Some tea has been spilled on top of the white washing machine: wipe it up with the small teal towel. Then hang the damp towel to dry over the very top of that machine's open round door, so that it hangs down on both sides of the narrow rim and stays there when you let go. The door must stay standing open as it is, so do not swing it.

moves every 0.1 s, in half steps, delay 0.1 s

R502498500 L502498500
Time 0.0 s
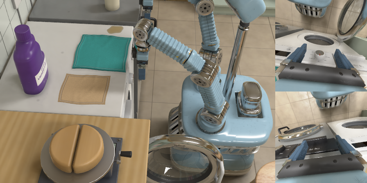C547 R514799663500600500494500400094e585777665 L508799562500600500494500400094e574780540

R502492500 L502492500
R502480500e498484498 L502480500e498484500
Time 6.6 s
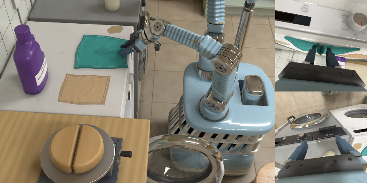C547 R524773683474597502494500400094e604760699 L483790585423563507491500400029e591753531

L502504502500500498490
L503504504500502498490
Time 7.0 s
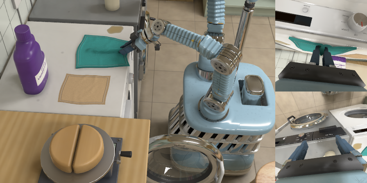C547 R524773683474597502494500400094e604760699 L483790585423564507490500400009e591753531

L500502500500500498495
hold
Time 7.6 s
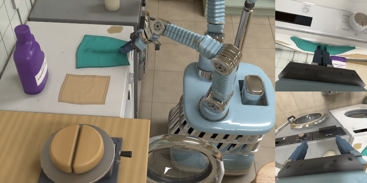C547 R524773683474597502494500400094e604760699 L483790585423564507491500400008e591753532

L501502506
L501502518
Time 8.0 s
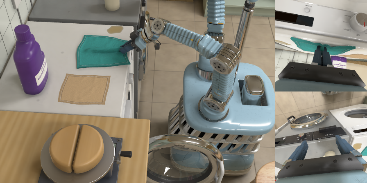C547 R524773683474597502494500400094e604760699 L483790587423564507491500400008e590753532

L500502563
L499502569
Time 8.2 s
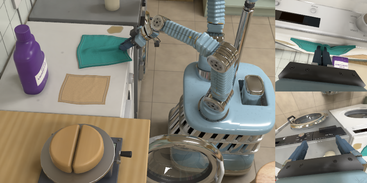C547 R524773683474597502494500400094e604760699 L483790593423564507491500400008e587753534

L499502569502500498500
L499502569
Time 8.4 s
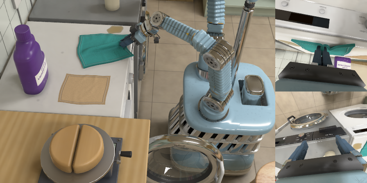C547 R524773683474597502494500400094e604760699 L482790599423564507491500400008e584752537

L501502569
L501502569
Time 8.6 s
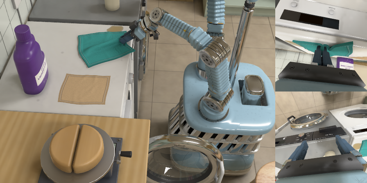C547 R524773683474597502494500400094e604760699 L482790606424564507491500400008e580752541

L501502569
L498502567
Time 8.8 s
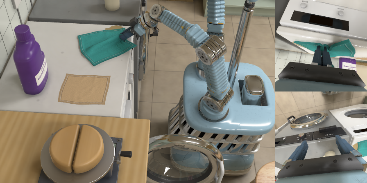C547 R524773683474597502494500400094e604760699 L482790612424564507491500400008e577753545

L498502567
L498502567
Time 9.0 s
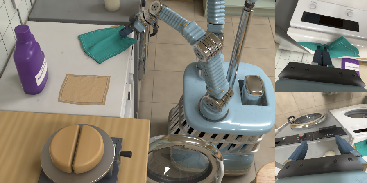C547 R524773683474597502494500400094e604760699 L481790620424564507491500400008e572753551

L496502567
L490502566
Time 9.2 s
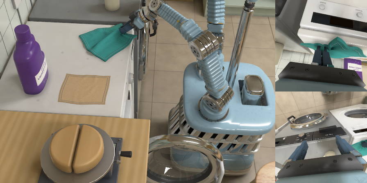C547 R524773683474597502494500400094e604760699 L481790625424564507491500400008e571754554

L477502558
L461502547
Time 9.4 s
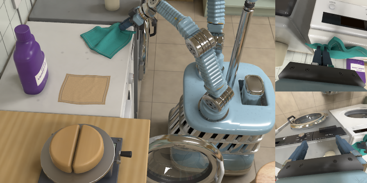C547 R524773683474597502494500400094e604760699 L479790632424564507491500400008e568755559

L447502524
L439502501
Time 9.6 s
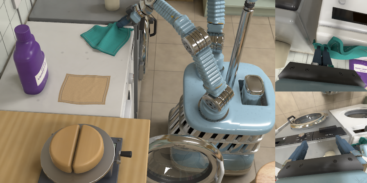C547 R524773683474597502494500400094e604760699 L474790636424565507491500400008e563757565

L444502478
L455502458
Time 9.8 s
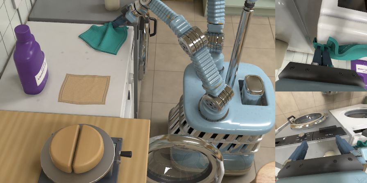C547 R524773683474597502494500400094e604760699 L468790635424564507491500400008e560759566

L479502445
L507502438
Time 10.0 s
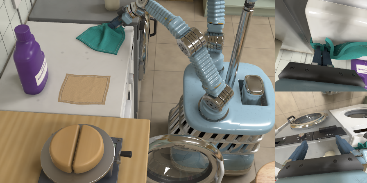C547 R524773683474597501494500400094e604760699 L466790631424564507491501400008e560759565

L532502448
L551502466
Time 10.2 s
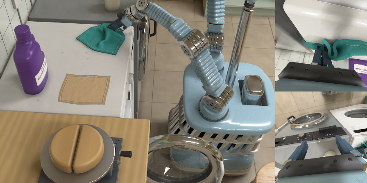C547 R524773683474597501494500400094e604760699 L467790626423564508491501400008e562757560

L559502489
L562502511
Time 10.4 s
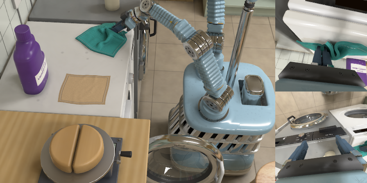C547 R524773683474597501494500400094e604760699 L472790623423564508491501400008e565756556

L550502533
L530502550
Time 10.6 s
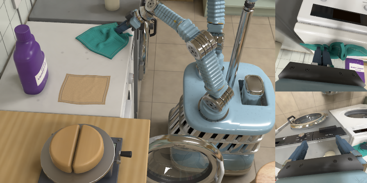C547 R524773683474597502494500400094e604760699 L479790626423564507491500400008e569754556

L503502556
L475502550
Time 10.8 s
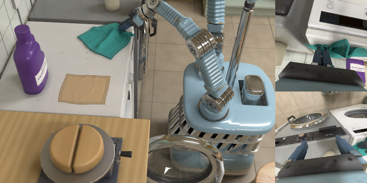C547 R524773683474597502494500400094e604760699 L479790631424564507491500400008e567755560

L455502535
L442502515
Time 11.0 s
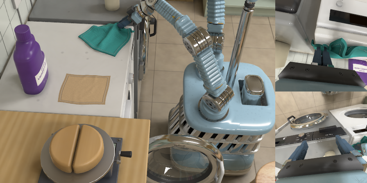C547 R524773683474597502494500400094e604760699 L477790635424564507491500400008e566756562

L440502491
L446502468
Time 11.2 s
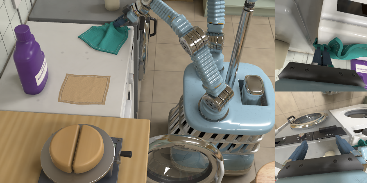C547 R524773683474597502494500400094e604760699 L470790636424564507491500400008e561758566

L475502457
L512502462
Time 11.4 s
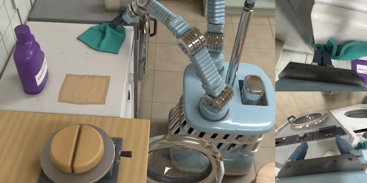C547 R524773683474597502494500400094e604760699 L466790632424564508491501400008e560758564

L547502475
L563502488
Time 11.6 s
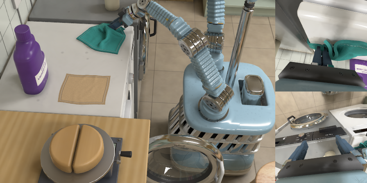C547 R524773683474597502494500400094e604760699 L470790629423564508491501400008e563757561

L564502496
L555502500
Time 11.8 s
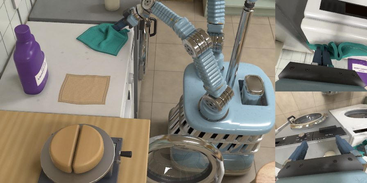C547 R524773683474597501494500400094e604760699 L476790629423564507491501400008e567755559

L538502500
L520502499
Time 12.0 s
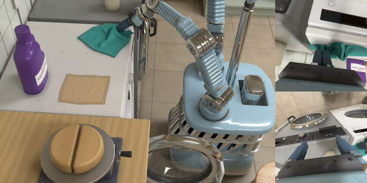C547 R524773683474597501494500400094e604760699 L479790629423564507491500400008e568755558

hold
hold
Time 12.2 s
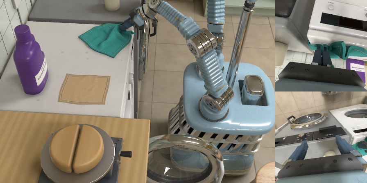C547 R524773683474597502494500400094e604760699 L481790629423564507491500400008e569754558

hold
hold
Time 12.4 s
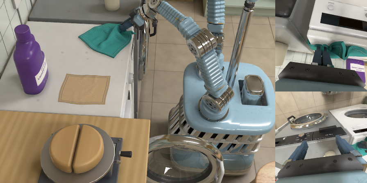C547 R524773683474597502494500400094e604760699 L481790629423564507491500400008e569754558

hold
hold
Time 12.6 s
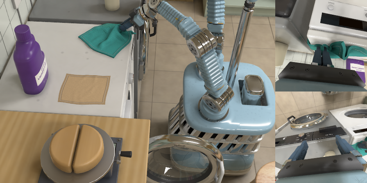C547 R524773683474597502494500400094e604760699 L481790629423564507491500400008e569754558

L513482492
L526462484
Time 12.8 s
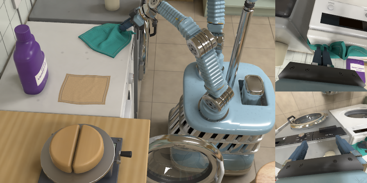C547 R524773683474597501494500400094e604760699 L481790629424564507491500400008e569754557

L542436471499500496500
L553422461499498494500
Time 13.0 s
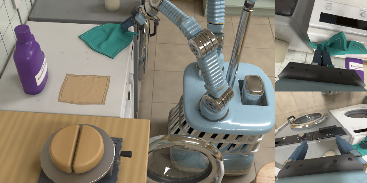C547 R524773683474597501494500400094e604760699 L484786628424564507491500400008e571754556

L559424448502500484500
L561436436504500473500
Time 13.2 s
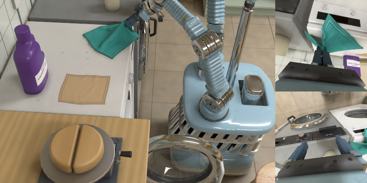C547 R524773683474597501494500400094e604760699 L489778624426566507491501400008e574753553

L562448428504500463500
L562454428504500461500
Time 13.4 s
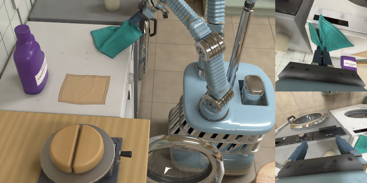C547 R524773683474597502494500400094e604760699 L497771616435576509491504400008e578752548

L560456430506500461500
L560456428506500461500
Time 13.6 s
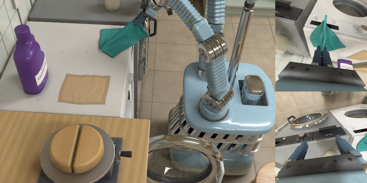C547 R524773683474597501494500400094e604760699 L501768611443581510491506401008e579752547

L556458433504500463500
L549462440503500465500
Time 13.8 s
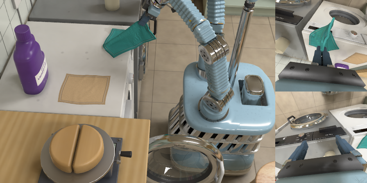C547 R524773683474597502494500400094e604760699 L508763602456589513492510401008e580752544

L541470453504500471500
L531478465503500479500
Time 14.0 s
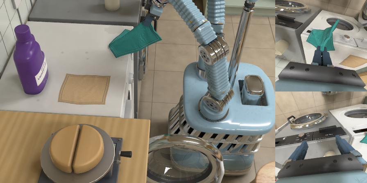C547 R524773683474597502494500400094e604760699 L512760598466593514493512401008e579752544

L517488479
L507494491
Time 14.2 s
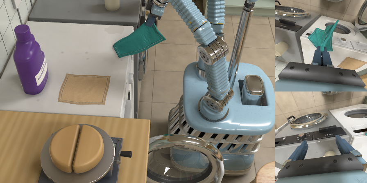C547 R524773683474597502494500400094e604760699 L514759595470594515494513401008e579752544

hold
hold
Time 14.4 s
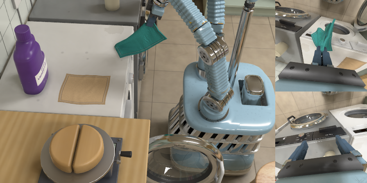C547 R524773683474597502494500400094e604760699 L514759595470594514494513401008e579752544

hold
hold
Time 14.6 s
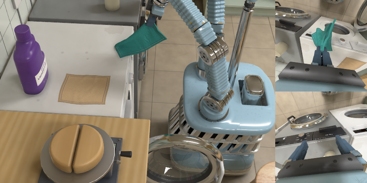C547 R524773683474597502494500400094e604760699 L514759595470594514494513401008e579752544

hold
hold
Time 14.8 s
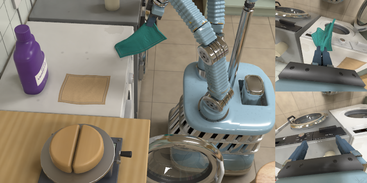C547 R524773683474597502494500400094e604760699 L514759595470594514494513401008e579752544

hold
hold
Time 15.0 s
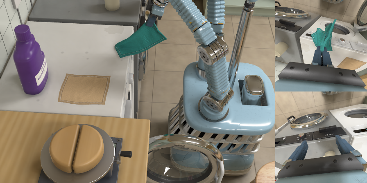C547 R524773683474597502494500400094e604760699 L514759595470594514494513401008e579752544

hold
L516502483499500496500
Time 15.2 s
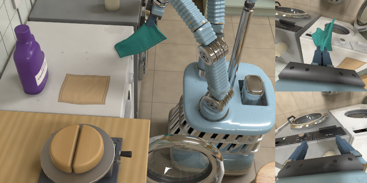C547 R524773683474597502494500400094e604760699 L514759595470594514494513401008e579752544

L533510463499500492500
L551518439496500490500
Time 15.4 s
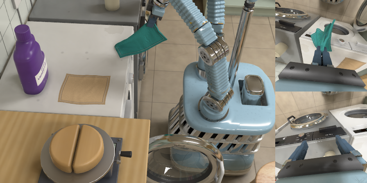C547 R524773683474597502494500400094e604760699 L516760594471595514494513401008e580752543

L565524423496500486500
L574528416494500485500
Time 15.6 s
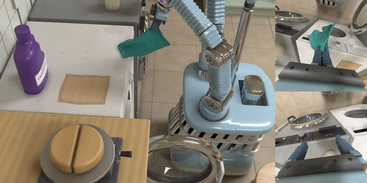C547 R524773683474597502494500400094e604760699 L521762588474596513494512401008e584752539

L575530411494500485500
L571532412494502485500
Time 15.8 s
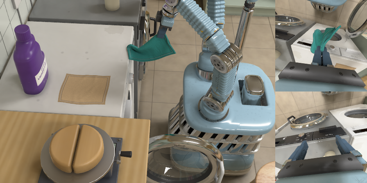C547 R524773683474597502494500400094e604760699 L529765579479597511495510401008e591752533

L565534411493502483500
L555542411493500483500
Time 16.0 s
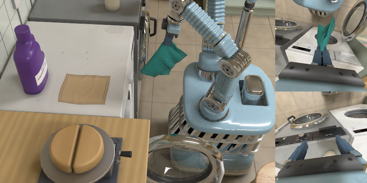C547 R524773683474597502494500400094e604760699 L536769571484598510494509401008e599754528

L544550408494500485500
L535558410494502487500
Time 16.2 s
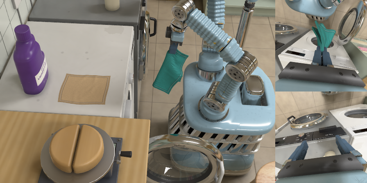C547 R524773683474597502494500400094e604760699 L541773562490599508495507400008e605755524

L528562409494502487500
L525562411494500487500
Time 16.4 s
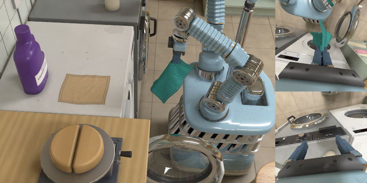C547 R524773682474597502494500400094e603760699 L545781551495600506494506400008e613758520

L524562409494500487500
L522562409492500487500
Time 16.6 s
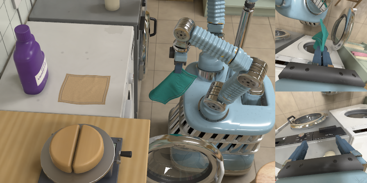C547 R524773682474597502494500400094e603760699 L546786545499600505494505400008e615759519

L522562409492502487500
L521562412492502487500
